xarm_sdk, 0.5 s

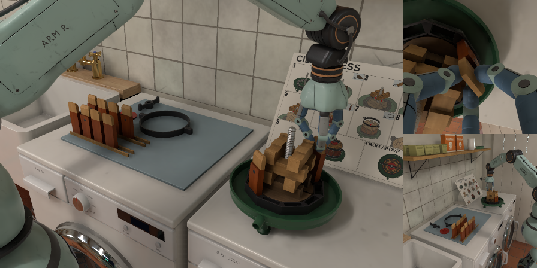R 537 -353 159, 7 -5 -100, -15 -99 4, 14, tips 0 -15 146, 12 7 147, -12 9 147. Base. Camera -161 -502 523, 74 49 -46, 55 -83 1
arm.set_servo_cartesian([537.5, -353.1, 159.3, 177.7, -4.3, -8.5])
arm.set_gripper_position(82)
arm.move_thumb(0.0, -15.3, 146.1)
arm.move_index(12.3, 6.7, 147.3)
arm.move_middle(-12.3, 8.9, 146.5)
base.move(0.0, 0.0, 0.0)

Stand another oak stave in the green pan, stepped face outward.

arm.set_servo_cartesian([537.2, -352.9, 149.7, 177.7, -4.3, -8.5])
arm.set_gripper_position(0)
arm.move_thumb(0.0, -13.4, 145.3)
arm.move_index(4.4, 3.1, 143.7)
arm.move_middle(-6.6, 9.6, 144.6)
